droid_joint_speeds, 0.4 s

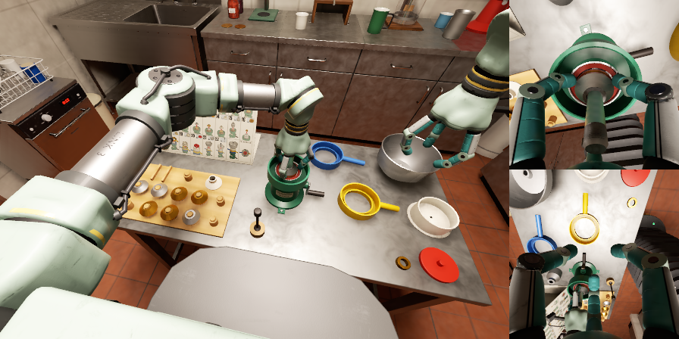R joints 109 50 -99 97 -116 115 35, 504 -300 1070, 0 0 -100, -89 45 0, 53, tips 0 -34 147, 30 17 147, -30 17 146. L joints 90 7 -101 74 -116 94 -37, 545 -10 906, 0 0 -100, 25 -97 0, 57, tips 0 36 147, 32 -18 146, -32 -18 147. Torso joints 381. Base. Head 11 50. Camera 103 12 1411, 63 12 -77, 19 -98 0

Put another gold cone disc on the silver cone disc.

[0.00, 0.00, 0.00, 0.00, 0.00, 0.00, 0.00, 0.62, 0.000, 0.000, 0.000, 0.000, 0.000, 0.000, 0.000, 0.000, 0.000, 0.31, 0.12, 0.07, 0.18, 0.14, 0.23, -0.03, 0.54, 0.000, 0.009, 0.000, 0.007, -0.004, 0.000, -0.004, -0.002, 0.000, 0.000, 0.000, 0.000, 0.000, 0.00, 0.00]
